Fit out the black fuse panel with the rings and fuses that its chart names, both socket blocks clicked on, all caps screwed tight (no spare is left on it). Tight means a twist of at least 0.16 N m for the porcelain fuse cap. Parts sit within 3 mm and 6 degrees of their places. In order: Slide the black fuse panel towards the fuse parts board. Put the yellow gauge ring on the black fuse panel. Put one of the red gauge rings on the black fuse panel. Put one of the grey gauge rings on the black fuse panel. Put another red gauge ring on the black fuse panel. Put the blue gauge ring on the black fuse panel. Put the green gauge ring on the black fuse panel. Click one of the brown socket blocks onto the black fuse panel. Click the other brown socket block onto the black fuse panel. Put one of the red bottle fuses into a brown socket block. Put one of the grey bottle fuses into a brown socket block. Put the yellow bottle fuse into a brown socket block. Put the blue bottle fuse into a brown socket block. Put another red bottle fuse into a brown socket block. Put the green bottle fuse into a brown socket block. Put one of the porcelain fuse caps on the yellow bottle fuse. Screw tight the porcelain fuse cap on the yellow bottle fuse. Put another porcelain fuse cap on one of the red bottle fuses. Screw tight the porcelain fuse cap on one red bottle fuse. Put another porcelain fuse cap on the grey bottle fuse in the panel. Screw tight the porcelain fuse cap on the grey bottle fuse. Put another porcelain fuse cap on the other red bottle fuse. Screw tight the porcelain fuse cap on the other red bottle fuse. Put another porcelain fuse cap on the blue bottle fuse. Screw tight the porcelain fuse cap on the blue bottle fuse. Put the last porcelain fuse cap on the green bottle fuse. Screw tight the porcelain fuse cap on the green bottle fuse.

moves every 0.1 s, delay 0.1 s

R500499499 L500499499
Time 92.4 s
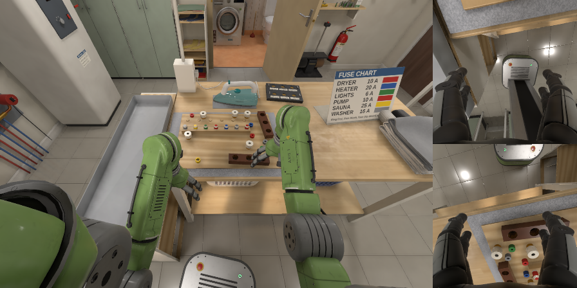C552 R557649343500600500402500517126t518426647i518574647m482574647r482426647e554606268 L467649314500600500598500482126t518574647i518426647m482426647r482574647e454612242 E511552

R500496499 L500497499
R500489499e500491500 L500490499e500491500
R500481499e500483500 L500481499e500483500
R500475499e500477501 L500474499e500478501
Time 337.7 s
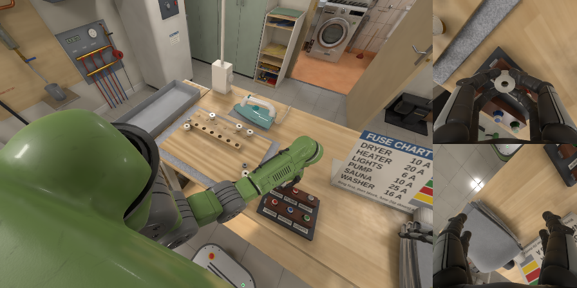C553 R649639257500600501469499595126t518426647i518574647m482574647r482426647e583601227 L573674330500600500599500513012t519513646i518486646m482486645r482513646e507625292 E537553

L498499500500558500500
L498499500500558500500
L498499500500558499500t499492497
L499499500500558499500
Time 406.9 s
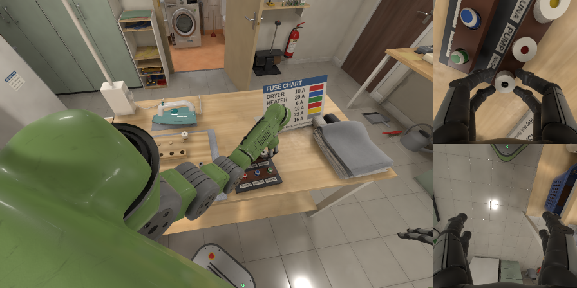C553 R650640257500600500469499595126t518426647i518574647m482574647r482426647e583602227 L559674370500600500428500570033t519524646i518475646m482475647r482524647e507623313 E537553

L499499500500441500500
L499499500500441500500
L499500499500441500500
L499499499500441500500
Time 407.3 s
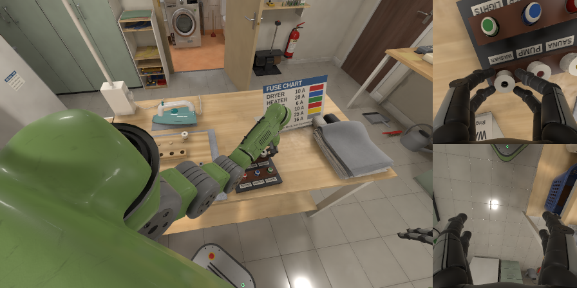C553 R650640257500600500469499595126t518426647i518574647m482574647r482426647e583602227 L559674370499600500400499493033t519524646i518475646m482475647r482524647e508623313 E537553

L499499499500441500500
L498499499500441500500
L498499499500441500500
L498499500501445500500
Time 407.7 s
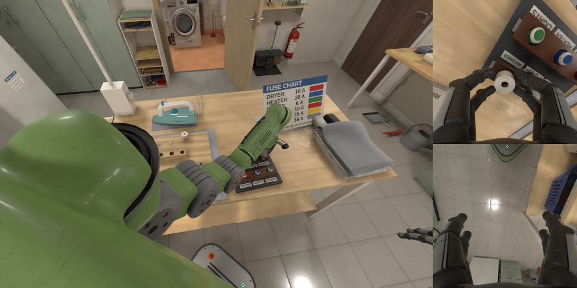C553 R650640257500600501469499595126t518426647i518574647m482574647r482426647e583602227 L559674370499600500438499422033t519524646i518475646m482475647r482524647e508623313 E537553

L499499500501465500500
L499499499500486499500
L499499499
L499499499500500500500
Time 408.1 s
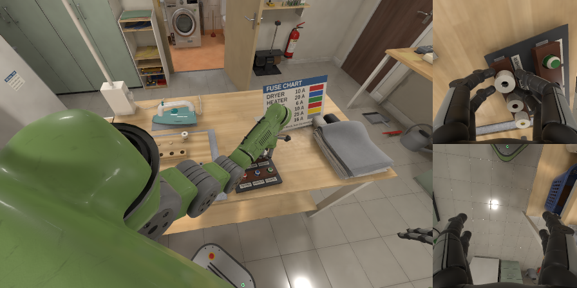C553 R650640257500600500469499595126t518426647i518574647m482574647r482426647e583602227 L559674370500600500486500401033t519524646i518475646m482475647r482524647e508623313 E537553

L499499500
L499499500500500500500
Lt500498500i500502500m500504500r500497500
L498498499t500492500i500508500m500506500r500495500
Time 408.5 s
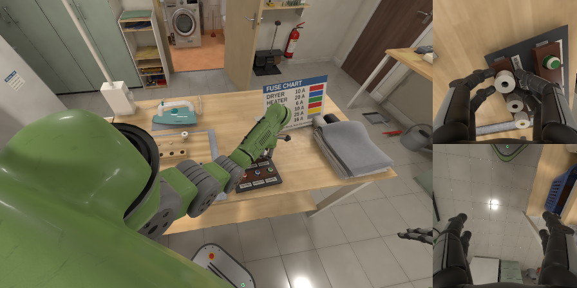C553 R650640257500600500469499595126t518426647i518574647m482574647r482426647e583602227 L559674370500600500486500401033t519524646i518475646m482475647r482524647e508623313 E537553

Lt500491500i500510500m500506500
L498498500t500496500i500505500m500506500r500495500
Lt500497500i500504500m500505500r500495500
Lt500499500i500501500m500502500r500499500
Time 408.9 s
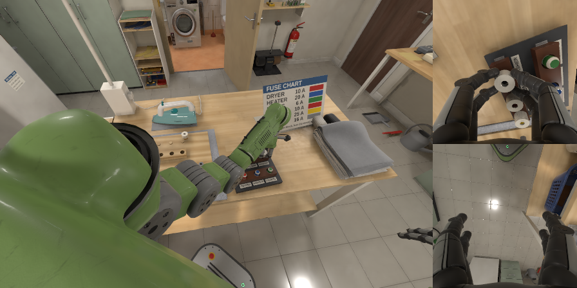C553 R650640257500600500469499595126t518426647i518574647m482574647r482426647e583602227 L559674370500600500486500401018t519517646i518483647m482481647r482520647e508623313 E537553

Lt500495498i500507498m500506497r500495498
Lt500493497i500509496m500508496r500493497
L498499499500504500500i500509496m500508496r500493497
L498499499500523500500t500492497i500510496m500509497r500492497
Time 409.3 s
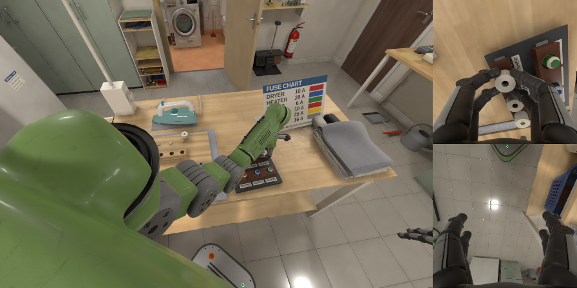C553 R649640257500600500469499595126t518426647i518574647m482574647r482426647e583602226 L559674370500600500485500401015t519516646i518485646m482486646r482515645e508623313 E537553

L499498499500544499500t500491496i500512495m500510496r500490496
L499498499500556499500t499492497
L498499499500559500500t499491496i500514494m500512495r500489495
L498498499500559500500t499490496i500516493m500514494r500487495
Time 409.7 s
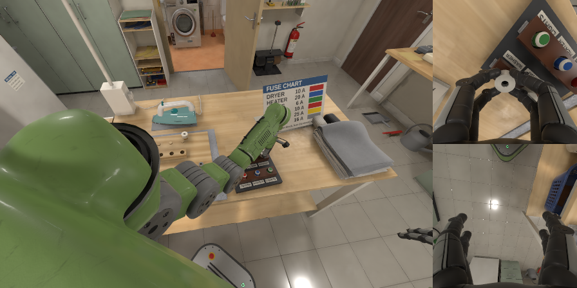C553 R649640257500600500469499595126t518426647i518574647m482574647r482426647e583602226 L559674370500600500431500428013t519514646i518485646m482486645r482514645e507623313 E537553

L498498499500559500500t499488495i500518492m500516493r500486494
L498498499500559500500
L498498499500559500500
L498498499500559499500
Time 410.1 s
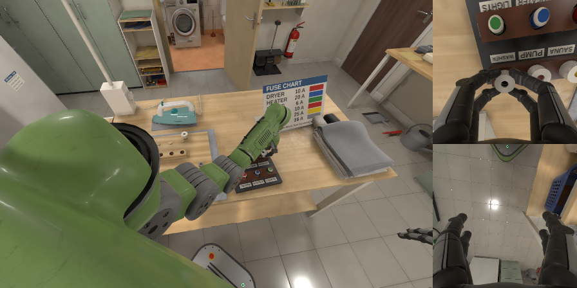C553 R649640257500600500469499595126t518426647i518574647m482574647r482426647e582602226 L558674370500600500400500503012t519514645i518486645m482486645r482513645e507623313 E537553

L498498499500559499500
L498498499500559500500
L498498499501559500500e501500501
L498498499501559500500
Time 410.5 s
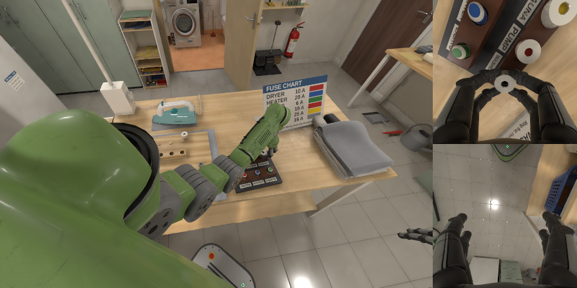C553 R649640257500600500469499595126t518426647i518574647m482574647r482426647e582602226 L559674370500600500435500576012t519514645i518486645m482487645r482513645e507623313 E537553

L498498499500559500500
L498498500500559500500
L498498500500559500500
L498498500500559500500
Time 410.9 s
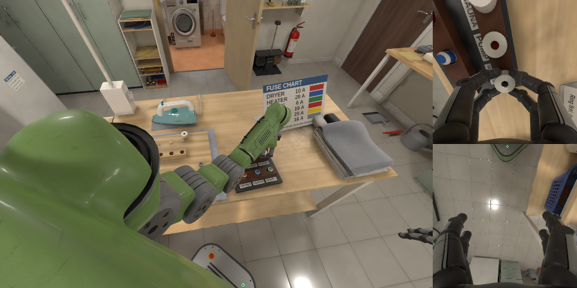C553 R649639257500600500469499595126t518426647i518574647m482574647r482426647e583602226 L559674370500600500513500599012t519514645i518486645m482487645r482513645e507622313 E537553

L498498500500559500500
L498498500500559499500
L498498500500559499500
L498498500500559499500
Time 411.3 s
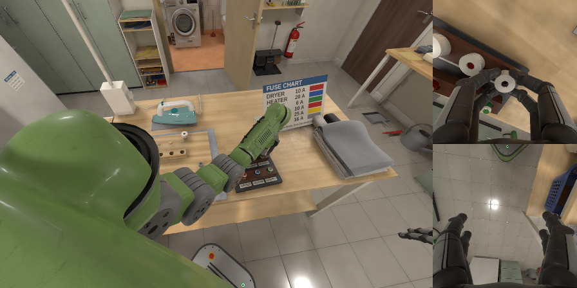C553 R649639257500600500469499595126t518426647i518574647m482574647r482426647e583602226 L559674370500600499582500557012t519514645i518486645m482487645r482513645e507621313 E537553

L498498500501559500500
L498498500501559500500
L498498500500559500500
L498498500500559499500
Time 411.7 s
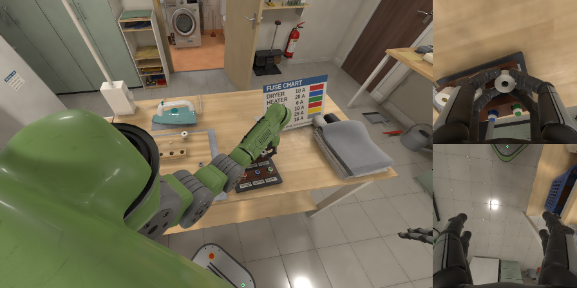C553 R649639257500600500469499595126t518426647i518574647m482574647r482426647e583602227 L559674370499600500597501478012t519514645i518486645m482487645r482513645e507620313 E537553

L498498500500559499500
L498498500500559500500
L498498500500555500500m500515494r500487495
L499498500500536500500
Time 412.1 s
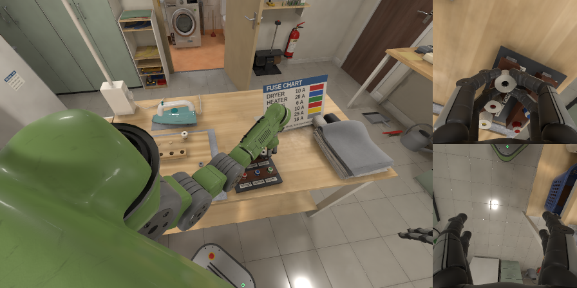C553 R649639257500600500469499595126t518426647i518574647m482574647r482426647e583602226 L559674370500600500558500418012t519514646i518486645m482487645r482513645e507618312 E537553

L499498500500515500500
Lt499490496i500515494m500511496r500489496
Lt499492497i500513495m500509497r500491497
Lt500494498i500509497m500506498r500494498
L498498499t500498499i500503499m500502499r500498499
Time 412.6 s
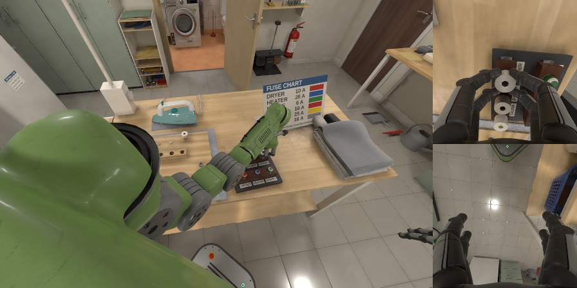C553 R650639257500600500469499595126t518426647i518574647m482574647r482426647e583602227 L559674370500600500529500404013t519515646i518486646m482486646r482514645e507617313 E537553

Lt500500499i500500499m500500499r500500499
L499498499t500501500i500499500m500499500r500501500
Lt500501500i500499500m500499500r500501500
Lt500502500i500498500m500498500r500502500
L498498499500496500500t499506500i500494500m500493500r500506500
L498499499500477500500t499507500i500492500m500490500r500509500
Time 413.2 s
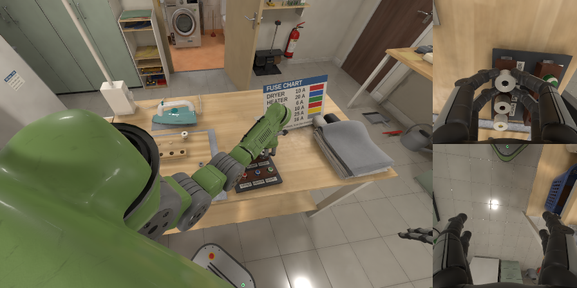C553 R650639257500600500469499595126t518426647i518574647m482574647r482426647e583602226 L559674370500600500529500404018t519517646i518483646m482484646r482517646e507617313 E537553

L499500500500456500500m500493501r500506501
L499500500500444500500
L499499500500441500500
L498500499500441500500
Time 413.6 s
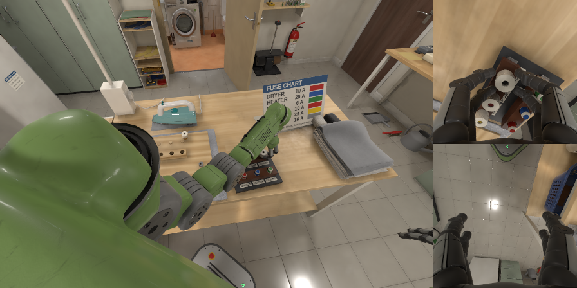C553 R650639257500600501469499595126t518426647i518574647m482574647r482426647e583602227 L559674371500600500572500431032t518524646i518476646m482476647r482524646e507618313 E537553

L498499499500441500500
L498499499500441500500
L499499499500441500500
L499499499500441500500
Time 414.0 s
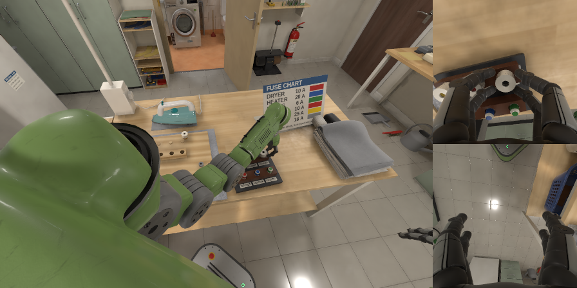C553 R650639257500600501469499595126t518426647i518574647m482574647r482426647e583602227 L558674370500600500600500507033t518524646i518475646m482476647r482524646e507620313 E537553

L499499499500441500500
L499499500500441500500
L499499500500441500500
L498500499500441500500
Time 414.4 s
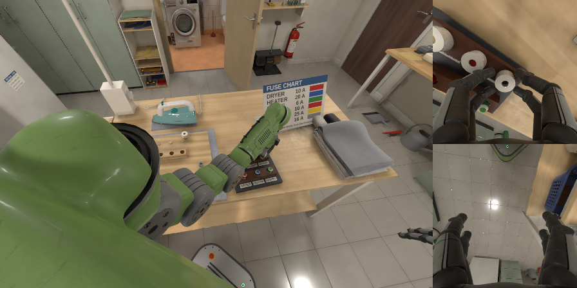C553 R650639257500600500469499595126t518426647i518574647m482574647r482426647e583602227 L559674370500600500561500579033t518524646i518475646m482476647r482524646e507621313 E537553

L498500499500441500500
L499499499500441500500
L499499500500442500500
L499499500500442500500
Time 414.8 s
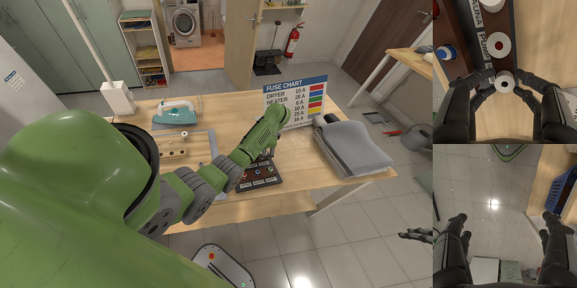C553 R650639257500600501469499595126t518426647i518574647m482574647r482426647e583602227 L558674370500600500482500598033t518524646i518475646m482476647r482524646e507622313 E537553

L499499499499441500500
L499499499500441500500
L499499499500441500500
L499499500500441500500
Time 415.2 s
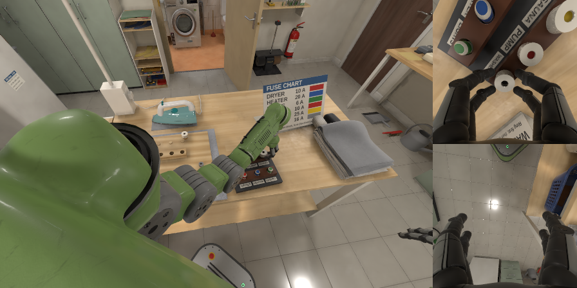C553 R650639257500600500469499595126t518426647i518574647m482574647r482426647e583602227 L559674370500600500415500553033t518524646i518475646m482476647r482524646e507622313 E537553

L498499500500441500500
L498499500500441500500
L499499499500441500500
L499499499500441500500
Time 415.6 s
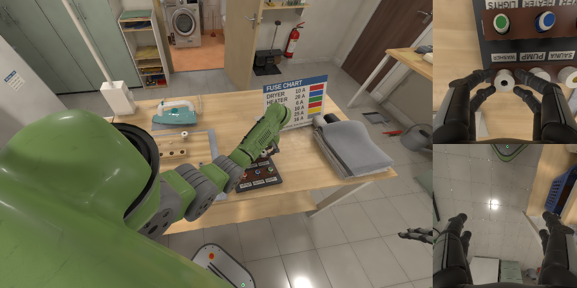C553 R650639257500600501469499595126t518426647i518574647m482574647r482426647e583602227 L559674370500600500404500473033t518524646i518475646m482476647r482524646e508623313 E537553

L499499499500441500500
L498500499500441500500
L498499500500445499500
L498499500500464499500
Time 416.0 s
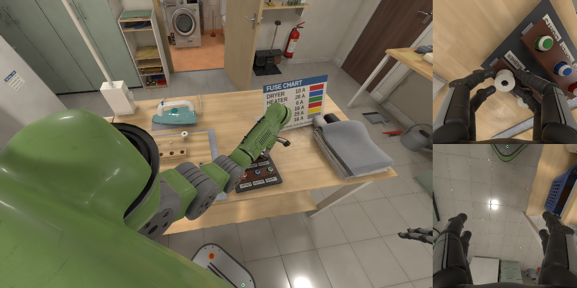C553 R650639257500600500469499595126t518426647i518574647m482574647r482426647e583602227 L559674370499600500456500410033t518524646i518475646m482476647r482524646e508623313 E537553

L499499499
L499499499500498500500
hold
Lt500498501i500502501m500503500r500498501
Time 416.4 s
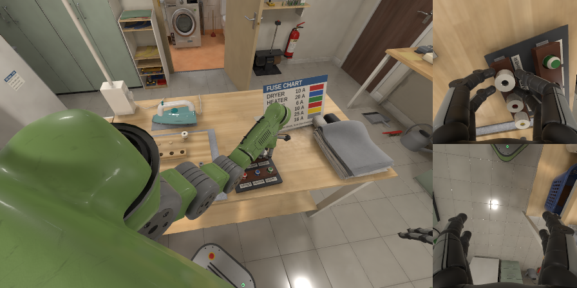C553 R650639257500600500469499595126t518426647i518574647m482574647r482426647e583602227 L559674370500600500486500401033t518524646i518475646m482476647r482524646e508623313 E537553

L499500499t500493501i500507501m500506500r500492501
Li500510500r500495500
Lt500494500i500506500m500506500r500493500
Lt500498499m500503499r500498499
Lt500494498i500507497m500507497r500491497
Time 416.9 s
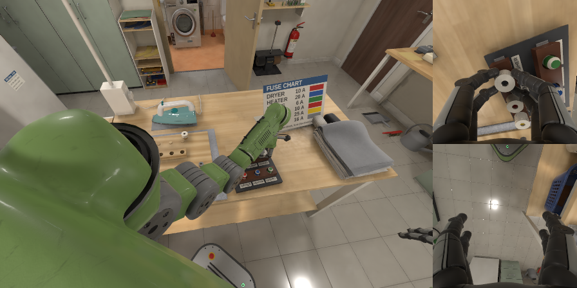C553 R650639257500600500469499595126t518426647i518574647m482574647r482426647e583602227 L559674370500600500486500401019t518517647i518483647m482482647r482518647e508623313 E537553

Lt500492497i500512496m500510496r500489496
Lt500494498i500509497m500507498r500492498
L499499500500504500500t500493497i500510496m500508497r500492497
L499499500500523500500t500492497i500511496m500510497r500490496
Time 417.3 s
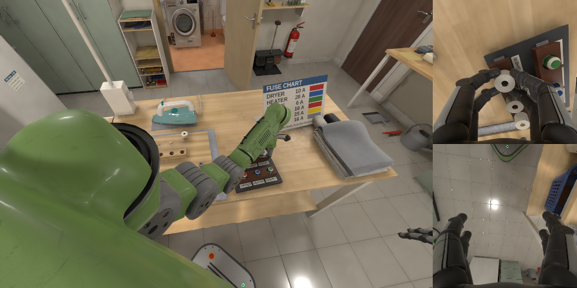C553 R650639257500600500469499595126t518426647i518574647m482574647r482426647e583602227 L559674370500600500486500401015t518515646i518485646m482485646r482514646e507623313 E537553

L499499500500544500500i500512495m500510496r500489495
L499499500501556500500t500491497i500513495m500511496r500488495
L499499499500559499500t500490496i500514494m500512495r500487494
L499499499500559500500t500489496i500516494m500513495r500485494
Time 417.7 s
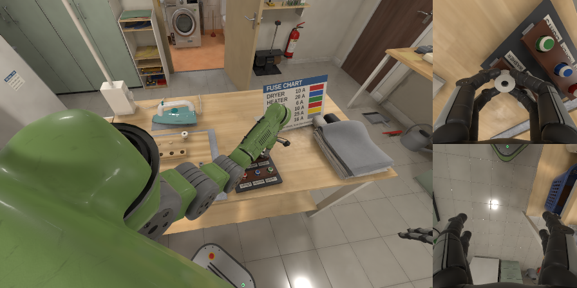C553 R650639257500600500469499595126t518426647i518574647m482574647r482426647e583602227 L559674370500600500439500421014t519515646i518485646m482486645r482513646e508623313 E537553

L499499499500559500500t499489495i500516493m500514494
L499499499500559500500r500486494
L498499499500559500500t499491496i500515494m500512495r500487494
L498499499500559500500
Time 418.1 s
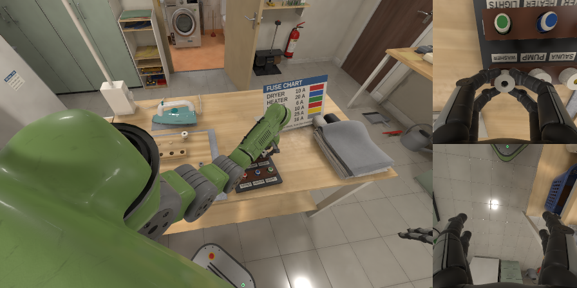C553 R650639257500600500469500595126t518426647i518574647m482574647r482426647e583602226 L559674370500600500400500492013t519514646i518485646m482486645r482513645e508622313 E537553

L499499499500559500500
L498499499500559500500
L498499499500559499500
L498499499500559499500
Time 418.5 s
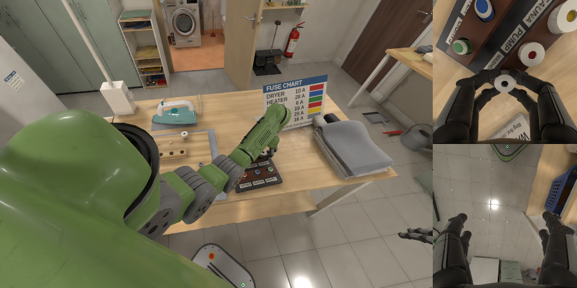C553 R649639257500600500469499595126t518426647i518574647m482574647r482426647e583602226 L559675370500600500428500569013t519514646i518485646m482486645r482513645e507622313 E537553

L498499499500559500500e501499501
L498499499500559500500t500490496m500514495
L498499499500559500500
L498499499500559500500
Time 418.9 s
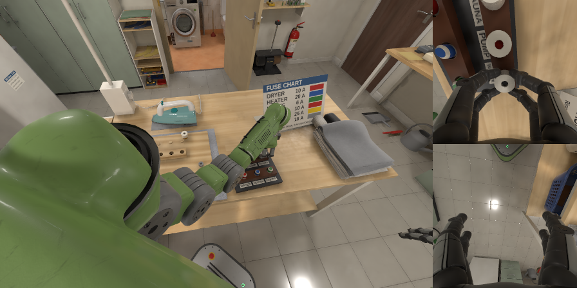C553 R649639257500600500469499595126t518426647i518574647m482574647r482426647e583602226 L559674370500600500503500600013t519514646i518486646m482486645r482513645e507621313 E537553

L498499499501559500500
L498499500500559499500m500512495
L498499500500559499500
L498499500500559500500
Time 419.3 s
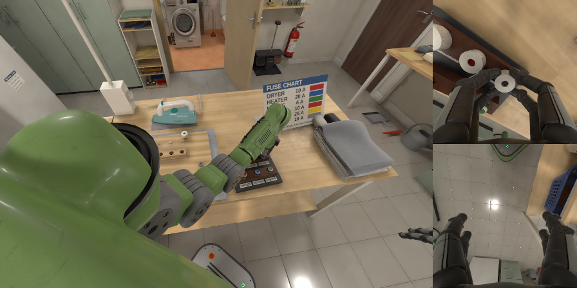C553 R649639257500600501469499595126t518426647i518574647m482574647r482426647e583602227 L559674370500600500576500565013t519514646i518486646m482486645r482513645e507620313 E537553

L498499500501559500500
L498499500500559500500
L498499500500559499500
L498499500500559499500
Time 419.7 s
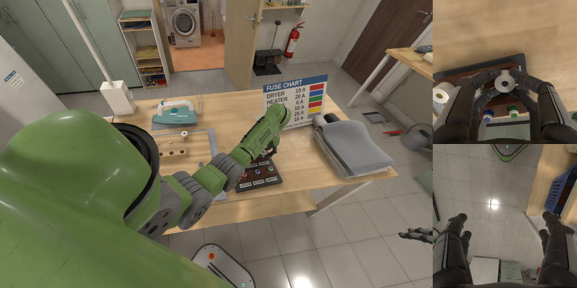C553 R649639257500600501469499595126t518426647i518574647m482574647r482426647e583602227 L559674370499600500599501488013t519514646i518486646m482486645r482513645e507618313 E537553

L498499500500559499500t499491496i501514494m501511495r501487495
L499499500500560500500
L499499500500555500500
L499499500500536500500t499490496i501514494m501512495r501486494
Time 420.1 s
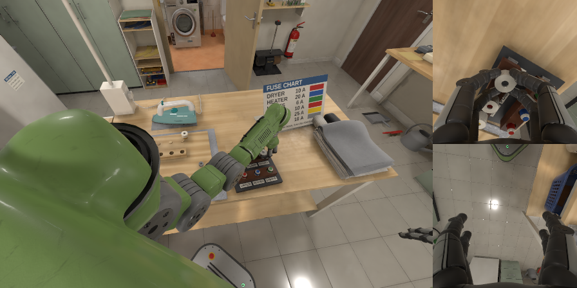C553 R650639257500600501469499595126t518426647i518574647m482574647r482426647e583602227 L559675370500600500557500418013t519514646i518486646m482486645r482513645e507616313 E537553

Li501515494m501513495r501485494e500505501
Lt499491497i501513495m501511496r501487495e500507501
Lt499492497i501511496m501509497r501489496
L498498500500500500500i501511496m501509497r501490496
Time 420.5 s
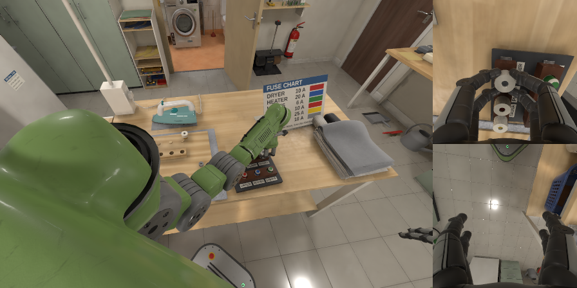C553 R650639257500600501469499595126t518426647i518574647m482574647r482426647e583602227 L559675370500600500529500404013t519515646i518486646m482486645r482513645e507617313 E537553

Li501512495m501510496r501488495
Lt500490496i501514494m501512495r501487494
Lt500492497i501511496m501509496r501489496
Lt500497499i500504499m500503499r500496499
L499498499t500501500i500499500m500499500r500501500
Lt500501500i500499500m500498500r500501500
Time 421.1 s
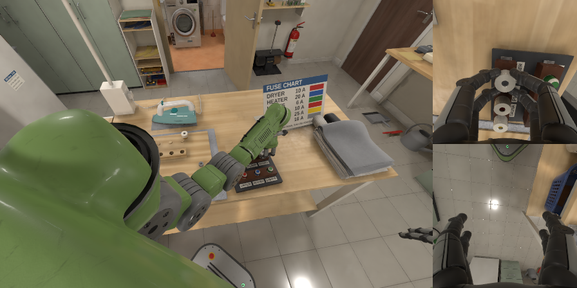C553 R650639257500600501469499595126t518426647i518574647m482574647r482426647e583602227 L559674370500600500529500404014t519516646i518485646m482486646r482514646e507617313 E537553

Lt500502500i500498500m500498500r500502500
Lt500502500i500498500m500498500r500502500
L499499499500497500500t499506500i500494500m500494500r500506500
L498499499500478500500t499506500i500493500m500493501r500509500
L498499500500458500500t500505500r500507500
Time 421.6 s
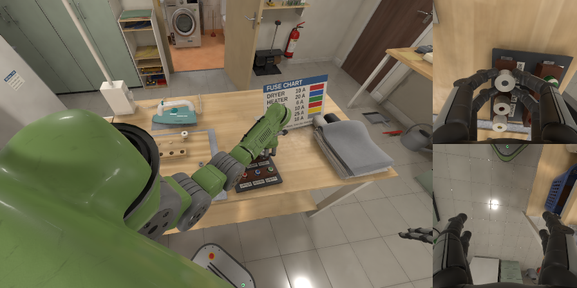C553 R650639257500600500469499595126t518426647i518574647m482574647r482426647e583602227 L559674370500600500533500406025t518521647i518480646m482480646r482519646e507617313 E537553

L499499500500447500500
L499499500500445500500m500498500
L499499499500445500500
L498500499500445500500
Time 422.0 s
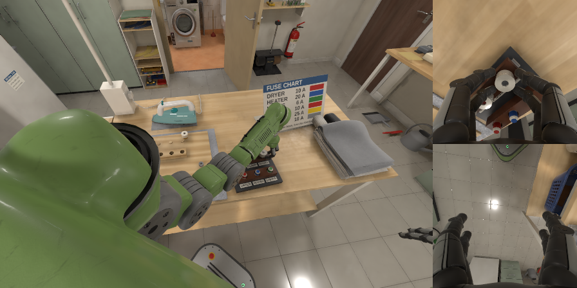C553 R650639257500600500469499595126t518426647i518574647m482574647r482426647e583602227 L559674370500600500588500452032t519524647i518476646m482476647r482525646e507618313 E537553

L499499499501445500500
L499499499500445500500
L499499499500444500500
L498499500500445500500
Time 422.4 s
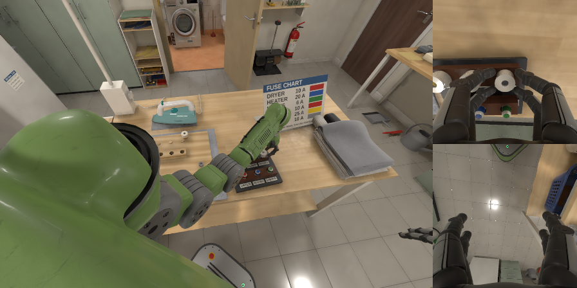C553 R650639257500600501469499595126t518426647i518574647m482574647r482426647e583602227 L559674370500600500596500528032t519524647i518476646m482476647r482525646e507620313 E537553

L498500499500445500500
L499499500500445500500
L499499500500445500500
L499499500500448500500
